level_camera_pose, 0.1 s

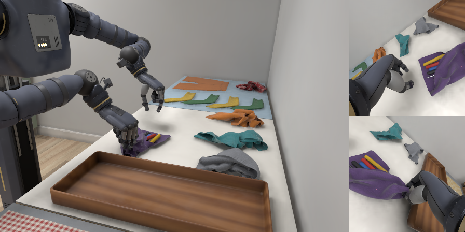R -133 358 708, 3 100 5, 98 -2 -21, 0, tips 16 41 123, 16 56 125, 7 45 63, -10 43 56, -22 42 51. L -71 312 937, 0 99 -11, -96 4 28, 17, tips 15 -24 124, 15 -69 126, 6 -44 74, -10 -40 66, -21 -39 59. Base. Camera 401, 1 34 94, 100 -4 0
R467590427503600505598498479000t500500500i500500500m500500500r500500500l500500500 L482578484500599489404504528017t500500500i500500500m500500500r500500500l500500500 B500500500

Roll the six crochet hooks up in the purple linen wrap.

R467589427t500510496i502489496r500499500l501499500 L483578484500599489404504528017t501500500i500501500l500500499
